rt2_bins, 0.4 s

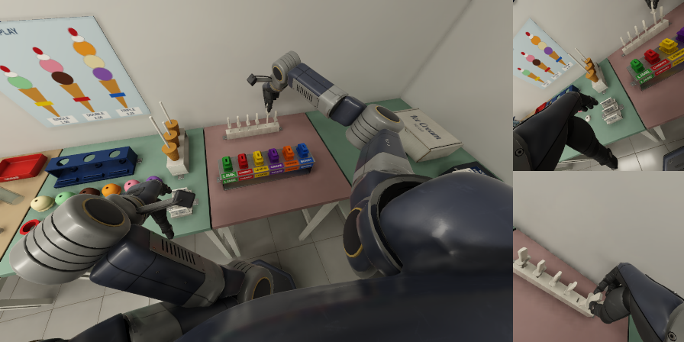R 697 -307 971, 0 0 -100, 99 -13 0, 5, tips 15 30 124, 16 57 125, 6 44 70, -10 40 62, -21 40 56. L 328 118 1024, 0 0 -100, -100 0 0, 96, tips 15 12 123, 21 -106 124, 4 -106 125, -13 -107 122, -28 -104 102. Base. Camera 102 -27 1421, 54 -21 -82, -36 -93 0

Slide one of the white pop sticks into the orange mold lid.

0 54 131 161 131 127 125 255 128 128 128 128 128 128 128 128 125 128 129 125 128 128 125 128 128 128 128 128 128 0 128 128 128 128 128 128 128 128 128 128 128 128 128 128 128 128 128 128
